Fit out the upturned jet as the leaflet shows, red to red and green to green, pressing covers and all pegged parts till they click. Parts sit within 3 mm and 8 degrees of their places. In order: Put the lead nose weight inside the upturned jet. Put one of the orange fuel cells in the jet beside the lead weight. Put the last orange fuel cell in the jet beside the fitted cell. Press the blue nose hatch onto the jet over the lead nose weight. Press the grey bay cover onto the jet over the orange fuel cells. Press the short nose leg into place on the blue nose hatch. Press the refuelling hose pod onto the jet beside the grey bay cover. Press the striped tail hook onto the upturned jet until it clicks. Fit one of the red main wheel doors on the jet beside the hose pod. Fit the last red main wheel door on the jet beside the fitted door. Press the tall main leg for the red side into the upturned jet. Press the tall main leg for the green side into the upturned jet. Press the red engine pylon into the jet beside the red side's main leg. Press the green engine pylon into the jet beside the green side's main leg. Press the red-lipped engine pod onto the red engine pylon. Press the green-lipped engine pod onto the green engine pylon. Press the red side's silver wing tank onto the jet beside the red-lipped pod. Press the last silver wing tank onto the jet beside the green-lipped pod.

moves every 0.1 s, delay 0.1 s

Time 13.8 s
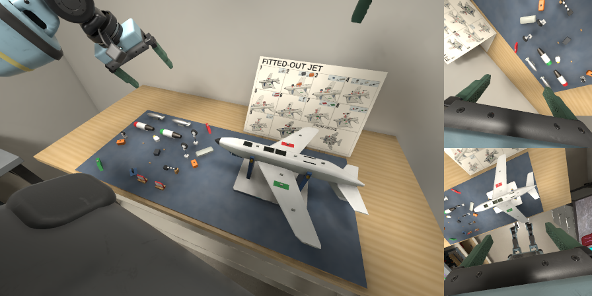C547 R553513302501600500587500451110e585495242 L452558373530586541408538489110e378540306 E529546

L488521483487509515500e506494505
L489516484488509513500e506494505
L490513485488508511500e506494505
L491510487490507509500e505495504
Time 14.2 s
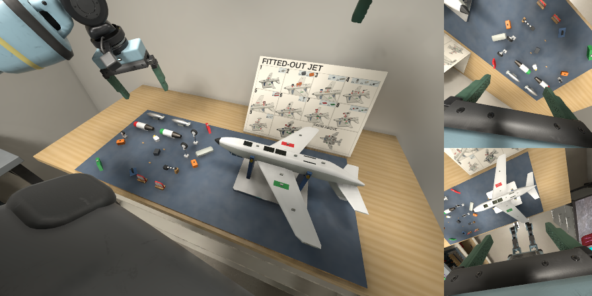C547 R553513302501600500587500451110e585495242 L447567366515597520401516496110e381538308 E529546

L492508488491507507500e504496503
L493506490492506506500e504496503
L494504492493505506500e504496503
L495503493495504505500e503496502
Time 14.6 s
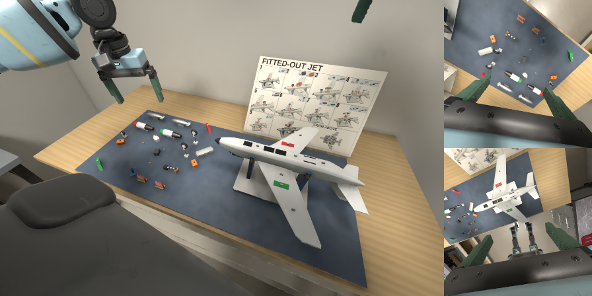C547 R553513302501600500587500451110e585495242 L443570361505600506400505505110e382536310 E529546

L496502495496503503500
L497501496497502502500
hold
L500500499499501500500
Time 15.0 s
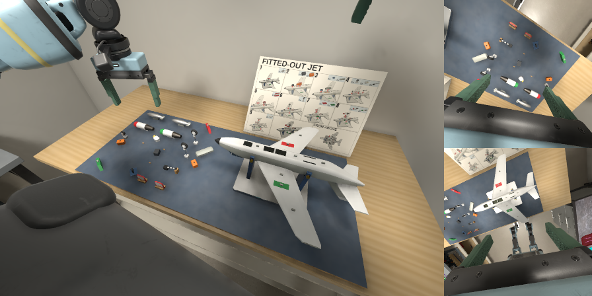C547 R553513302501600500587500451110e585495242 L441571359500600500400500509110e383535310 E529546

L500500500
L500500500500500500500
hold
L500501500500500500460
L499506501500500500460
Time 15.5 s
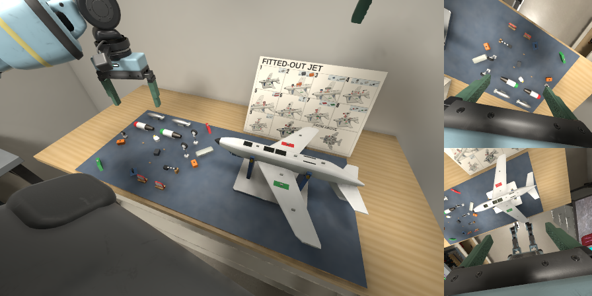C547 R553513302501600500587500451110e585495242 L441571359500600500400500509110e384535311 E529546

L499514501500500500460
L498527500500500500460
L498540500500500501460
L498551501501500501471
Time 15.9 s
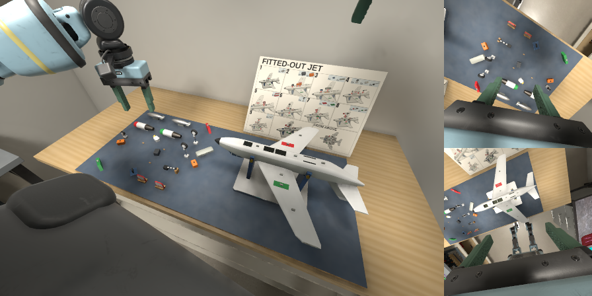C547 R553513302501600500587500451110e585495242 L441578359500600500400500509059e382537310 E529546

L498556501
L499553500e498509500
L499547500e500505502
L500538500
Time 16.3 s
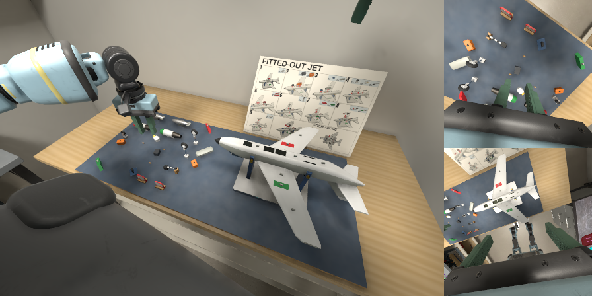C547 R553514302501600500587500451110e586495242 L440602359499600500400499510030e381543310 E529546

L500530500500500500500
L500521500
L499514500
L499506500
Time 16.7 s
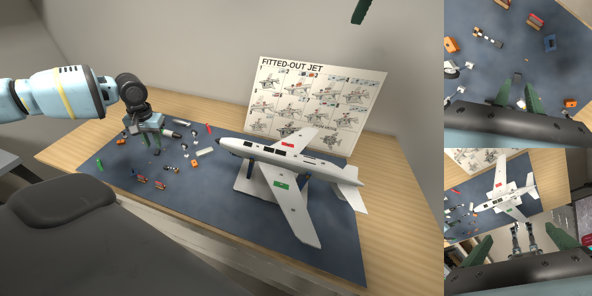C547 R553514302501600500587500451110e585495242 L440616359499600500400499510030e382545311 E529546

L500502500
hold
hold
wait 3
L501504500
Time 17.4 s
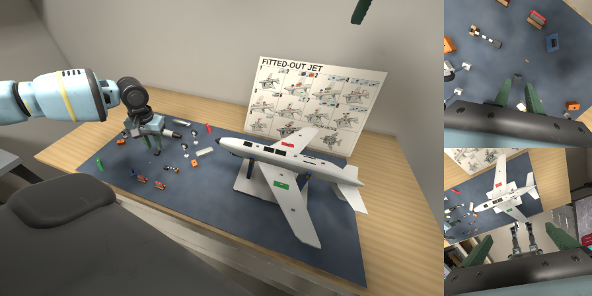C547 R553514302501600500587500451110e585495242 L440617359499600500400499510030e382545311 E529546

L502508500500499500500
L501510500
L500509500
L500508499
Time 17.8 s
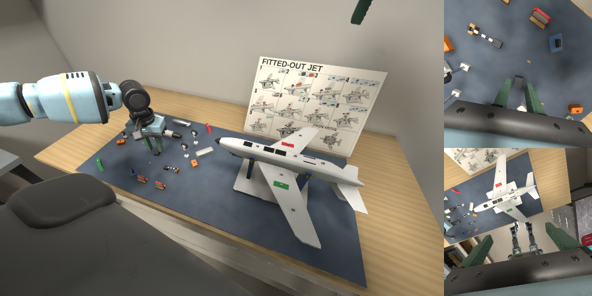C547 R553514302501600500587500451110e585495242 L441620359499600500400499509030e383546311 E529546

L501506500
hold
hold
hold
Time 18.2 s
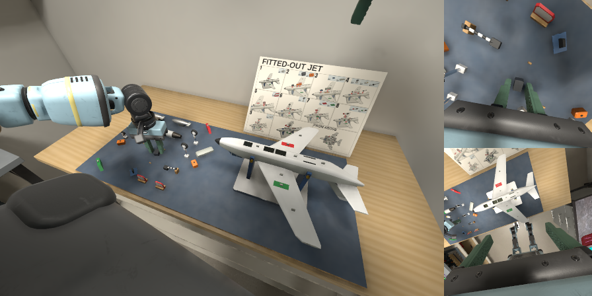C547 R553514302501600500587500451110e585495242 L441623359499600500400499509030e384546312 E529546

L500500499500500500470
hold
hold
hold
hold
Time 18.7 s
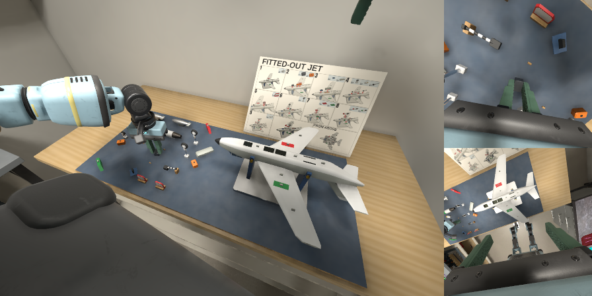C547 R553514302501600500587500451110e585495242 L441623359499600500400499509017e384546312 E529546

hold
L500493500
L501483500
L507471498500498500500
L516462496500495500500
